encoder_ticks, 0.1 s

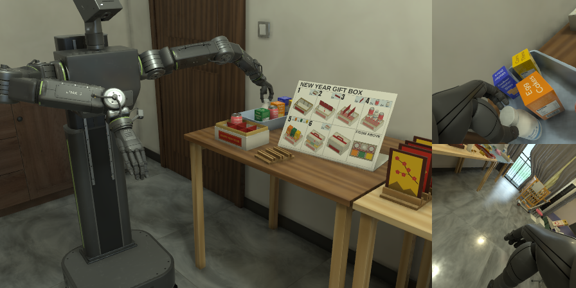R joints 101 35 -108 107 57 -67 83, 555 -90 925, 0 0 -100, 100 0 0, 81, tips 13 -10 103, 18 89 104, 3 90 105, -11 90 102, -24 88 86. L joints 127 73 98 54 77 31 142, 31 863 872, 0 0 -100, 10 -99 0, 37, tips 13 -14 104, 20 -64 105, 6 -64 105, -8 -34 56, -18 -33 51. Torso joints 668. Base. Camera 1550 -499 1386, -77 53 -35, 57 82 -2
3196,2443,819,3269,2700,1282,2992,81,13,-10,103,18,89,104,3,90,105,-11,90,102,-24,88,86,3490,2874,3167,2658,2921,2398,3667,37,13,-14,104,20,-64,105,6,-64,105,-8,-34,56,-18,-33,51,668,0,0,2048

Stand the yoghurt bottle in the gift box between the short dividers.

3196,2443,819,3268,2700,1282,2992,81,13,-10,103,18,89,104,3,90,105,-11,90,102,-24,88,86,3488,2878,3176,2654,2917,2393,3667,29,13,-18,104,20,-59,105,6,-59,105,-8,-34,56,-18,-34,50,668,0,0,2048
